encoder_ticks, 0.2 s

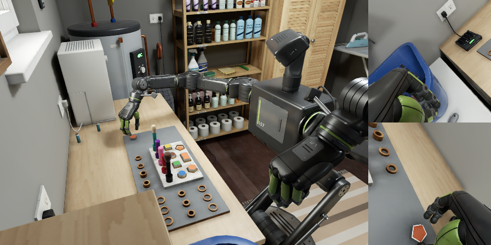R joints 88 61 -77 72 99 -65 -22, 608 -383 59, -1 1 -100, 86 51 0, 39, tips 14 19 125, 24 74 125, 6 74 126, -10 40 66, -22 39 60. L joints 131 69 -87 84 96 -95 6, 478 419 305, 0 1 -100, -98 19 0, 0, tips 15 -41 123, 24 -49 125, 6 -50 125, -10 -41 61, -22 -40 55. Torso joints 337. Camera 786 659 674, -34 -80 -49, -91 41 -3
3046,2740,1176,2870,3173,1313,1799,39,14,19,125,24,74,125,6,74,126,-10,40,66,-22,39,60,3544,2833,1060,3005,3145,970,2121,0,15,-41,123,24,-49,125,6,-50,125,-10,-41,61,-22,-40,55,337

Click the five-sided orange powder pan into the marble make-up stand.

3029,2742,1179,2873,3174,1327,1787,40,15,19,125,24,74,125,6,74,126,-10,40,66,-21,39,60,3544,2834,1060,3005,3145,970,2121,0,16,-44,123,23,-49,124,6,-49,124,-10,-41,61,-21,-40,55,337
